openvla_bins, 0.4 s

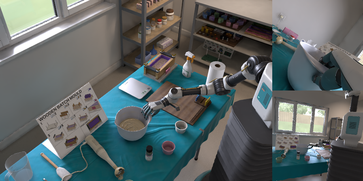R 73 181 1782, -55 79 27, -69 -25 -68, 0, tips 15 40 124, 22 57 124, 3 52 125, -12 56 121, -28 75 109. Base. Camera 1434, 0 -74 -67

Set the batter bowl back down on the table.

128 129 128 129 130 126 30 126 100 139 129 142 131 128 140 131 128 138 130 129 133 128 128 128 128
